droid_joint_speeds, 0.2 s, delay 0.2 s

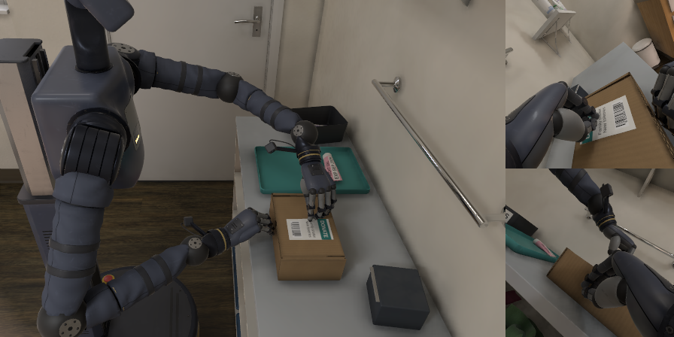R joints -18 31 -22 122 -58 -9 77, 451 -116 821, 72 33 -60, 55 25 80, 0, tips 15 43 124, 21 53 126, 4 50 125, -13 51 122, -28 53 109. L joints 75 10 -84 69 110 -39 -44, 567 -156 892, 3 -34 -94, -9 93 -34, 0, tips 15 -43 122, 22 -52 126, 4 -49 125, -13 -51 122, -27 -53 109. Torso joints 643. Base. Camera 258 -911 1611, 15 79 -59, 99 -14 6

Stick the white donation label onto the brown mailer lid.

[0.00, 0.00, 0.00, 0.00, 0.00, -0.01, 0.00, 1.00, 0.000, 0.000, 0.000, 0.000, 0.000, 0.000, 0.000, 0.000, 0.000, 0.000, 0.000, 0.000, 0.000, 0.000, 0.000, -0.05, -0.15, -0.12, -0.12, -0.10, 0.21, 0.13, 1.00, 0.000, 0.000, 0.000, 0.000, 0.000, 0.000, 0.000, 0.000, 0.000, 0.000, 0.000, 0.000, 0.000, 0.000, 0.000, -0.001, 0.000, 0.000, 0.00]
